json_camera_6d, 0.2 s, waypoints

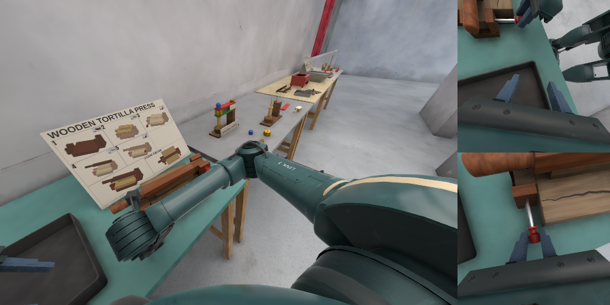R -212 227 441, -24 43 87, 73 -51 45, 25. L -369 257 290, 52 54 66, 38 55 -74, 58. Base. Head -31 37. Camera 494, 0 -80 -60
{"right": {"position": [-0.212, 0.227, 0.441], "rotation": [-0.641, -0.745, 0.186, 0.729, -0.514, 0.452], "gripper": 0.025}, "left": {"position": [-0.369, 0.257, 0.290], "rotation": [0.765, -0.639, -0.082, 0.380, 0.550, -0.744], "gripper": 0.058}, "base": [0.000, 0.000, 0.000], "head": [-0.550, 0.640]}

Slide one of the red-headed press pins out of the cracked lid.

{"right": {"position": [-0.212, 0.227, 0.440], "rotation": [-0.641, -0.744, 0.186, 0.728, -0.515, 0.452], "gripper": 0.032}, "left": {"position": [-0.369, 0.256, 0.290], "rotation": [0.765, -0.639, -0.082, 0.380, 0.550, -0.744], "gripper": 0.058}, "base": [0.000, 0.000, 0.000], "head": [-0.549, 0.640]}
